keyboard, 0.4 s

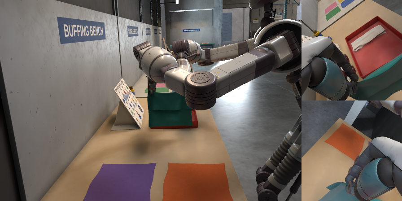R 178 308 1440, 1 100 1, -10 1 -99, 0, tips 21 51 152, 30 67 154, 6 65 153. L -9 306 1457, -1 100 0, -10 0 -99, 0, tips 22 -51 151, 30 -69 154, 6 -66 152. Base. Camera 586, -1 24 97, 100 5 0

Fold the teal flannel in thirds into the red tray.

R> d1 w9 L> d1 w8
